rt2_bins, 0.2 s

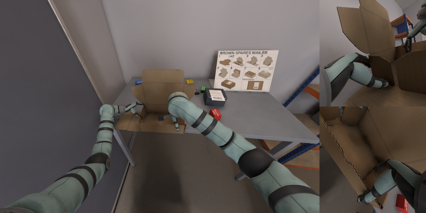R 551 43 48, -12 -19 -97, 95 27 -17, 81, tips 14 -6 103, 18 87 105, 3 90 105. L 620 258 26, 10 -76 -64, -79 33 -52, 64, tips 24 -6 106, 17 -84 105, 4 -80 105. Base. Head 14 31. Camera 180 23 496, 72 21 -66, 24 -97 -5

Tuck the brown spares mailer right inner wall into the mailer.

0 125 127 123 112 140 122 0 128 128 128 128 128 128 128 128 128 128 128 128 128 128 128 26 128 128 128 128 128 128 128 128 128 128 128 128 128 128
